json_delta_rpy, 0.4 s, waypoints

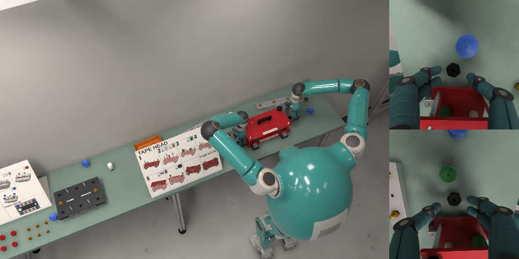R 460 -217 911, 0 1 -100, -100 -1 0, 48, tips 0 -34 145, 12 32 146, -12 32 146. L 421 149 909, 1 1 -100, 100 0 1, 48, tips 0 33 145, 12 -32 147, -12 -32 147. Base. Camera -490 720 2639, 52 -18 -83, -38 -93 -4

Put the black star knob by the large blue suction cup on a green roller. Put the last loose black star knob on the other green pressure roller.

{"right": {"position": {"x": 0.7, "y": -0.1, "z": -29.1}, "rotation": {"roll": 0.0, "pitch": -0.4, "yaw": 0.0}, "grip": 0.29, "thumb": {"thumb_x": 0.0, "thumb_y": 6.3, "thumb_z": 0.0}, "index": {"index_x": 0.0, "index_y": -6.6, "index_z": 0.0}, "middle": {"middle_x": 0.0, "middle_y": -6.1, "middle_z": 0.0}}, "left": {"position": {"x": 0.2, "y": -0.8, "z": -28.9}, "rotation": {"roll": 0.4, "pitch": -0.1, "yaw": 0.0}, "grip": 0.25, "thumb": {"thumb_x": 0.0, "thumb_y": -7.9, "thumb_z": 0.0}, "index": {"index_x": 0.0, "index_y": 9.0, "index_z": 0.0}, "middle": {"middle_x": 0.0, "middle_y": 9.0, "middle_z": 0.0}}, "base": {"forward": 0.0, "left": 0.2, "turn_left": 0.0}}
